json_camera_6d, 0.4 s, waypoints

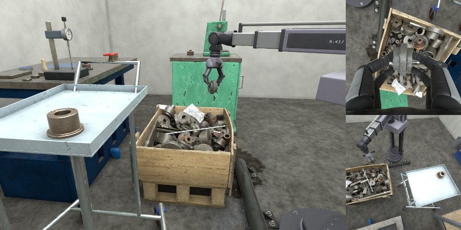R 232 -185 1287, -2 93 36, -98 5 -18, 35, tips 18 -27 146, 18 25 147, -18 23 146, -18 -28 146. Camera 868, -1 -93 -36
{"arm": {"position": [0.232, -0.185, 1.287], "rotation": [0.185, 0.354, -0.917, -0.983, 0.048, -0.179], "gripper": 0.035, "thumb": [0.018, -0.027, 0.146], "index": [0.018, 0.025, 0.147], "middle": [-0.018, 0.023, 0.146], "ring": [-0.018, -0.028, 0.146]}}

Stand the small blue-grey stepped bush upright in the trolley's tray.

{"arm": {"position": [0.232, -0.277, 1.252], "rotation": [0.185, 0.353, -0.917, -0.983, 0.046, -0.180], "gripper": 0.021, "thumb": [0.018, -0.001, 0.136], "index": [0.018, -0.012, 0.129], "middle": [-0.018, -0.012, 0.130], "ring": [-0.018, 0.010, 0.129]}}
